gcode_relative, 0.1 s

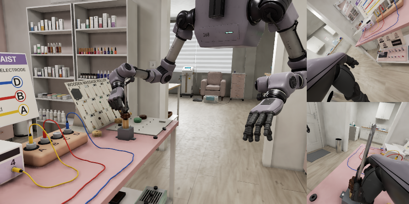R 422 -271 894, -18 39 -90, 84 54 6, 10, tips 16 28 108, 22 60 110, 5 45 63, -12 42 56, -28 41 51. L 292 316 897, 20 14 -97, -97 19 -17, 96, tips 15 12 123, 26 -105 124, 5 -106 125, -16 -106 122, -40 -102 103. Base. Camera 1018 603 1141, -65 -74 -18, -75 66 1

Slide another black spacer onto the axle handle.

T1 G91 G1 X3.9 Y-8.2 Z2.2 A0.0 B0.0 C0.0 S16.0
T1 M100 (thumb) 0.0 -2.7 0.0
T1 M100 (index) 0.5 3.4 0.0
T1 M100 (middle) 0.0 -0.5 1.5
T1 M100 (ring) 0.0 -0.5 1.5
T1 M100 (little) -0.1 -0.5 1.0
